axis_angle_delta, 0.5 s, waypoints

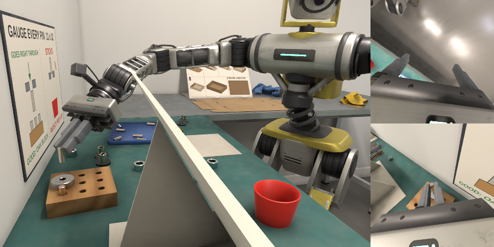R 702 -171 907, 79 32 -52, 38 -93 0, 10. L 303 463 960, 0 0 -100, 0 100 0, 110. Base. Camera 882 324 1096, -69 -67 -28, -70 71 3

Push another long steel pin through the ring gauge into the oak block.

right position: 0.5 0.5 -2.9; rotation: 0.18 -0.94 -0.28 1.6; gripper: 0.0
left position: 0.0 0.0 0.0
base: 0.0 0.0 0.0
